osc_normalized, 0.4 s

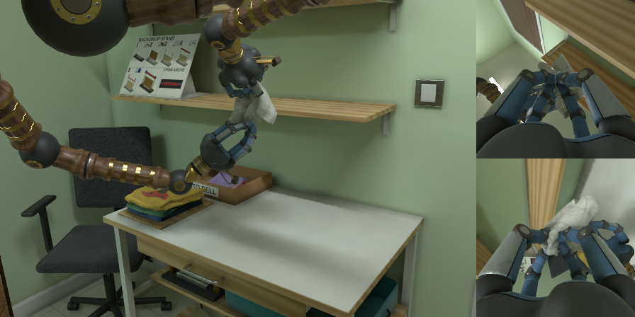R 783 2 480, 78 26 -57, -61 54 -58, 12, tips 0 -18 175, 13 -1 174, 1 14 173, -12 -1 173. L 783 9 360, 58 -58 58, 79 20 -58, 3, tips 0 13 176, 11 0 175, 2 -10 175, -10 3 175. Base. Camera -222 -721 617, 76 59 -28, 61 -79 -4

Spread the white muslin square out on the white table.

[0.060, -0.072, 0.001, -0.005, -0.011, 0.052, 1.00, 0.000, 0.000, 0.000, 0.000, 0.000, 0.000, 0.000, 0.000, 0.000, 0.000, 0.000, 0.000, -0.075, 0.075, 0.065, 0.228, 0.223, -0.001, 1.00, 0.000, 0.000, 0.000, 0.000, 0.000, 0.000, 0.000, 0.000, 0.000, 0.000, 0.000, 0.000, 0.000, 0.000, 0.000]
